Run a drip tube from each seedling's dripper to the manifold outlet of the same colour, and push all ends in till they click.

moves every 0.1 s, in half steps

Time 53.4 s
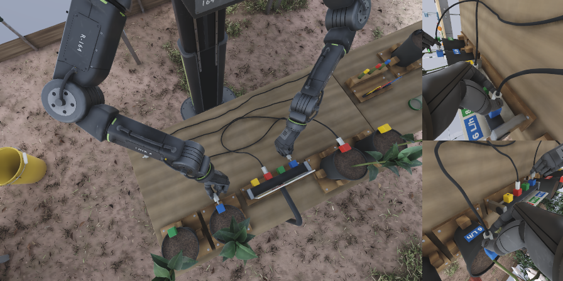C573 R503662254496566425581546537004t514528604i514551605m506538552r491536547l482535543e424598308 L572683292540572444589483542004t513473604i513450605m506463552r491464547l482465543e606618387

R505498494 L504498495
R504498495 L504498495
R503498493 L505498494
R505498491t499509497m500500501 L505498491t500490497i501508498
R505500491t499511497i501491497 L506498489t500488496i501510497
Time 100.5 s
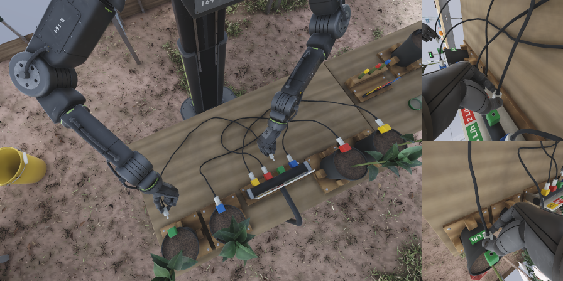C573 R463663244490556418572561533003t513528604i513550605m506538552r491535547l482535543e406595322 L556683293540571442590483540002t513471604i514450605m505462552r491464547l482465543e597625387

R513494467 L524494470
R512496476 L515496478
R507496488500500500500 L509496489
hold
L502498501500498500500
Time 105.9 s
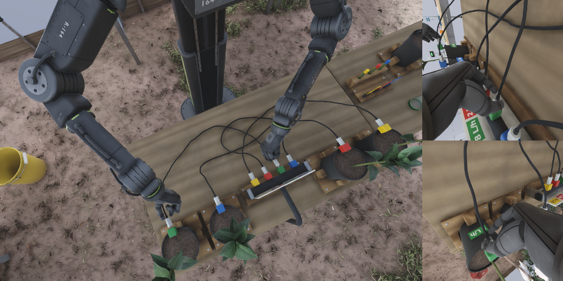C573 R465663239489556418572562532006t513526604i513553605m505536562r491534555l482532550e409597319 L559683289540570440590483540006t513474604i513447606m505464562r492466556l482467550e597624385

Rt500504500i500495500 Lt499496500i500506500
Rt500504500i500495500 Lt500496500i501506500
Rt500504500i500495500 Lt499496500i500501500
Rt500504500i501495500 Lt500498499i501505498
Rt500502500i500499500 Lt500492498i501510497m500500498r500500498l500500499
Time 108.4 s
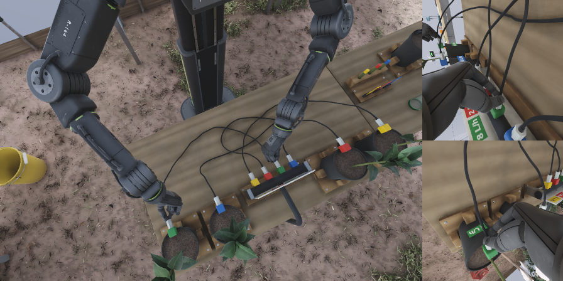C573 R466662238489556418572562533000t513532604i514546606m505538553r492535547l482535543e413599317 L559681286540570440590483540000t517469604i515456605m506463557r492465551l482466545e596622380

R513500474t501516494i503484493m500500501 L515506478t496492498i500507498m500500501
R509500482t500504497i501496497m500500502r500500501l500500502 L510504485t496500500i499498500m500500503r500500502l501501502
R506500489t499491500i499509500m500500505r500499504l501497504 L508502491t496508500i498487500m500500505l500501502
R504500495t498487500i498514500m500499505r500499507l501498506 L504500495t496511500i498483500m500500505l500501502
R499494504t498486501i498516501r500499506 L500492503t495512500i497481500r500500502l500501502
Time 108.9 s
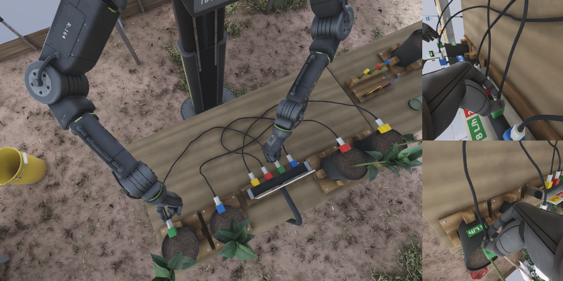C573 R466662238489556418572562533006t513524604i515547603m505537558r492534552l482533548e412598317 L559682286540570440590483540008t514477605i514449604m506464562r492465553l482467548e597623381

R497484513t498489501i497519502m500500502l500500503 L496482512t497509500i497480502
R489474527t500496500m500500502 L488468531500500500500t499503500i499493501
R482458545t501500500i499501500r500500501 L480450551t500499500i500501501r500501501l500500501
R473448563t500502500i500496500m500499503 L472430567
R466444578i501496500m500500502 L466420581i500504500l500499501
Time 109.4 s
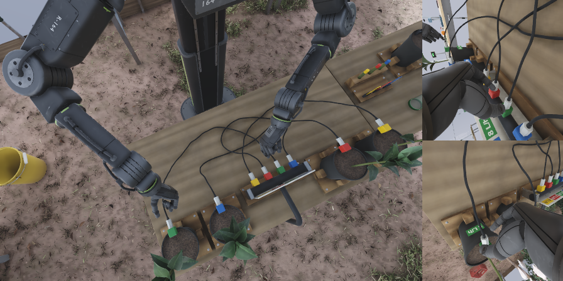C573 R463656244489555418572562532018t513518605i512561605m505536561r492534555l482533550e405592321 L556673293540570440590483540017t512481604i512439606m506464563r492466555l482468550e599623387

R462448585t500501500 L462416585r500500501
R462456590m500500501 L463418588
R464466586i500499500 L467424583
R466474581 L469434577
R471482572 L472446567
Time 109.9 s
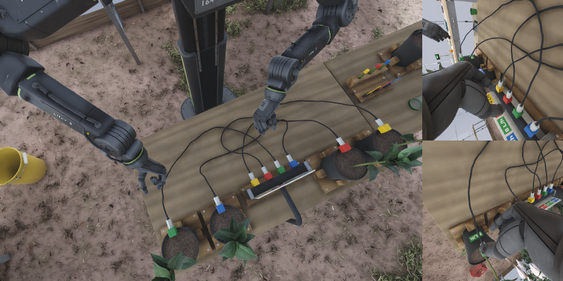C573 R455648261489555417572562532016t513519605i513560605m505536562r492534555l482533550e395573327 L549658310540570440590483540016t512481604i512440606m506464563r492466556l482467550e603623397

R477488561 L476456555
R482492545 L484468539
L492482522
hold
R501498506
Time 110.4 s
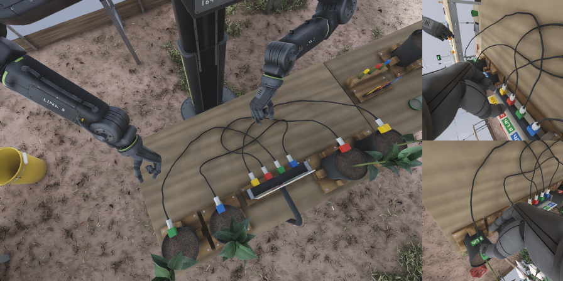C573 R452647267489556418572562532016t513519605i513560605m505536562r492534555l482533550e393562328 L546653316540570440590483540016t512481604i512440606m506464563r492466556l482467550e603623400

hold
hold
hold
hold
hold
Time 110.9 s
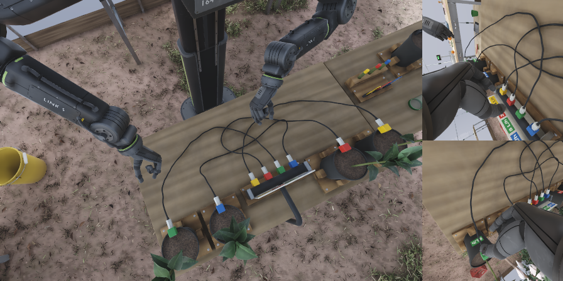C573 R452647268489556418572562532016t513519605i513560605m505536562r492534555l482533550e393562328 L546653316540570440590483540016t512481604i512440606m506464563r492466556l482467550e603623400

hold
hold
hold
hold
hold
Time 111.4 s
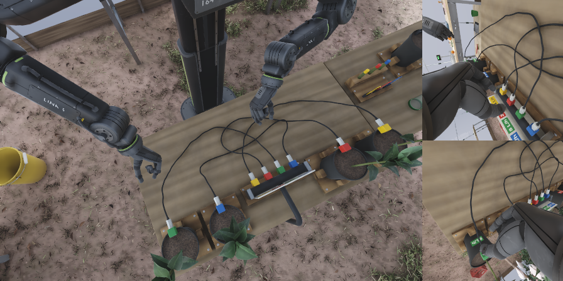C573 R452647268489556418572562532016t513519605i513560605m505536562r492534555l482533550e393562328 L546653316540570440590483540016t512481604i512440606m506464563r492466556l482467550e603623400

done
